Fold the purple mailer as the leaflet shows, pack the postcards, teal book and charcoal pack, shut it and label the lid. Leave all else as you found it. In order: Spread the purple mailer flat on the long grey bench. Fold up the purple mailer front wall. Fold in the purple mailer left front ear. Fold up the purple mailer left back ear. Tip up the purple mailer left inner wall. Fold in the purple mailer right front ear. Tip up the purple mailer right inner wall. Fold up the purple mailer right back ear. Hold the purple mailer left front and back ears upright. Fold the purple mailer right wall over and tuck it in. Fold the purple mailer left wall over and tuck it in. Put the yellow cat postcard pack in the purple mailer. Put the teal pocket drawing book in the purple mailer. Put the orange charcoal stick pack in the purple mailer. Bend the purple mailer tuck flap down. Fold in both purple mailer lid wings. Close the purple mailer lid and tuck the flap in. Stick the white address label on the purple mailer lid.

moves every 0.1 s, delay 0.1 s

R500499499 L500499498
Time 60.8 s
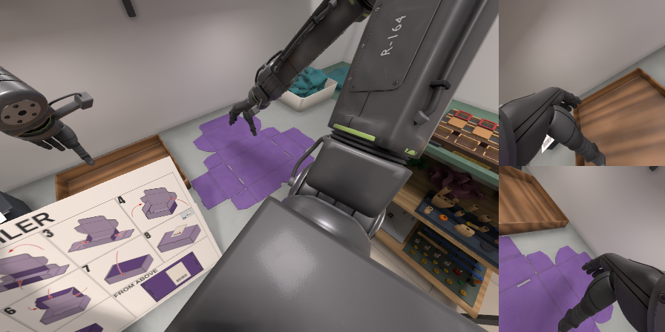C551 R493590366500600500420500560081t513490603i518589604m503590605r489590602l476588586e548491318 L400572319500600500580500440081t513510603i518411604m503410605r489410602l476412586e407516230 E447551

E508498
E530494
E561487
E594479
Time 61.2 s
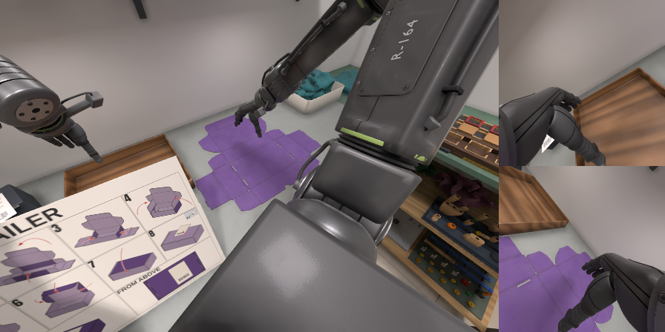C551 R501590366500600500424500565081t513490603i518589604m503590605r489590602l476588586e553491315 L406572325500600500576500435081t513510603i518411604m503410605r489410602l476412586e407517236 E450550

E623473
E642469
R500499498 E651467
E648468
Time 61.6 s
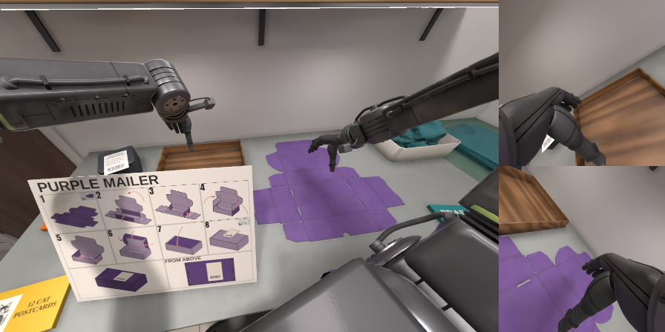C544 R566592346500600500465500594081t513490603i518589604m503590605r489590602l476588586e587493276 L463574358500600500535500406081t513510603i518411604m503410605r489410602l476412586e420519279 E480544

E634471
E609476
E575483
hold
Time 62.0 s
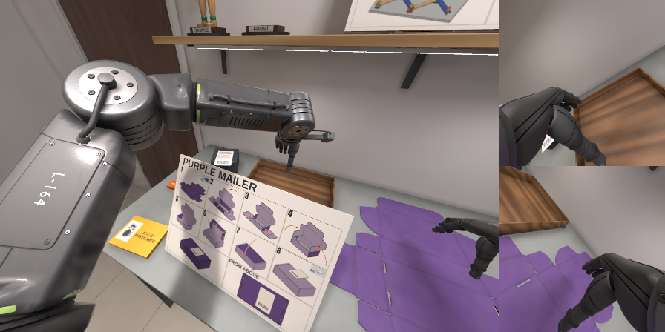C537 R617595292500600500520500598081t513490603i518589604m503590605r489590602l476588586e597496222 L535576357500600500480500402081t513510603i518411604m503410605r489410602l476412586e457521312 E512537

hold
hold
hold
hold
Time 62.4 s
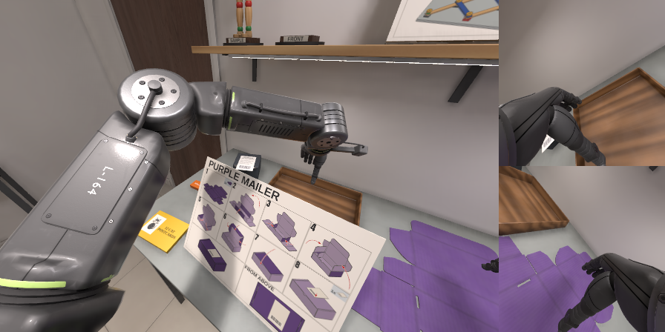C536 R622595281500600500529500596081t513490603i518589604m503590605r489590602l476588586e596496213 L547577352500600500471500404081t513510603i518411604m503410605r489410602l476412586e466521316 E517535

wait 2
B499499500
B498494499
B495487499
L501499498 B492480498
B488473497
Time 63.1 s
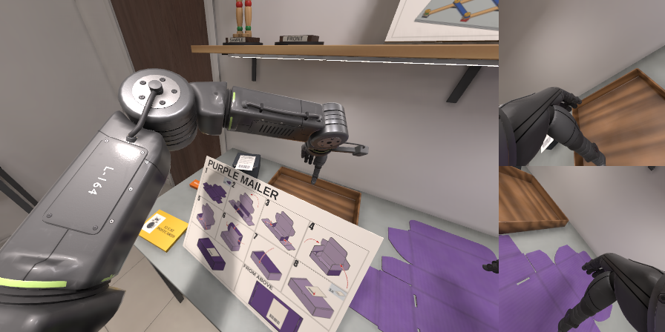C536 R623595280500600500529500596081t513490603i518589604m503590605r489590602l476588586e597496212 L547577352500600500471500404081t513510603i518411604m503410605r489410602l476412586e467521315 E517535

B486466496
B483459495
B481454495
B479449494
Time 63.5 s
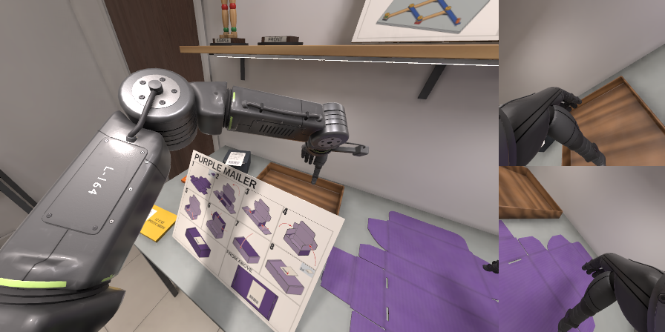C536 R622595280500600500529500596081t513490603i518589604m503590605r489590602l476588586e597496212 L547577352500600500471500404081t513510603i518411604m503410605r489410602l476412586e466521315 E517535

B477445494
B475441493
B474439493
B473436493
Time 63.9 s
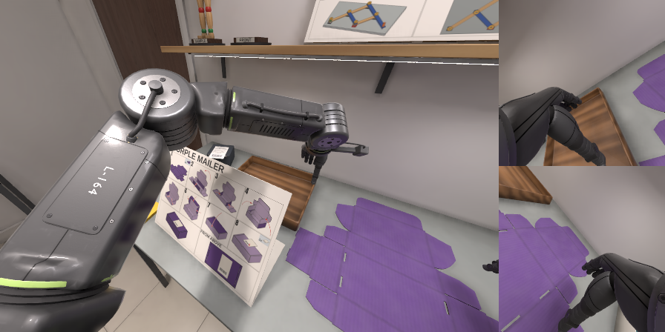C536 R622595280500600500529500596081t513490603i518589604m503590605r489590602l476588586e596496212 L547577352500600500471500404081t513510603i518411604m503410605r489410602l476412586e466521315 E517535

B473434493
B472434492
B472435492
B473435493
